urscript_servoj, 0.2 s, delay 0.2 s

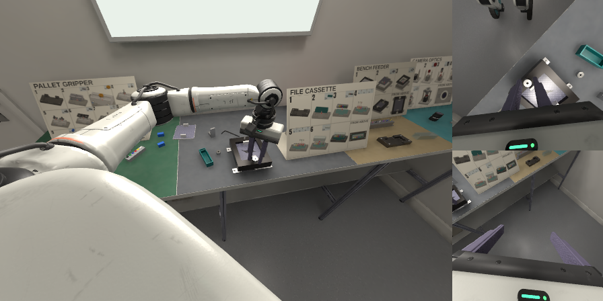R joints 47 130 -12 142 -58 62 36, 326 -328 323, 56 4 -83, 0 -100 -5, 128. L joints 79 36 -80 86 -99 93 -120, 521 191 75, 0 0 -100, -18 98 0, 30. Torso joints 402. Base. Head 36 45. Camera 136 48 513, 57 42 -71, 59 -80 0
servoj([0.8264, 2.2650, -0.2167, 2.4708, -1.0172, 1.0860, 0.6241]) # right
rq_move(0) # right
servoj([1.3867, 0.6229, -1.3986, 1.4999, -1.7259, 1.6211, -2.1009]) # left
rq_move(194) # left
set_torso([0.402])
set_base([0.000, 0.000, 0.0000])
set_head([0.6360, 0.7847])

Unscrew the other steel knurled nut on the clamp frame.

servoj([1.4044, 0.6241, -1.4242, 1.4971, -1.7079, 1.6063, -2.7969]) # left
rq_move(254) # left
set_base([0.000, 0.000, -0.0003])
set_head([0.6336, 0.7842])
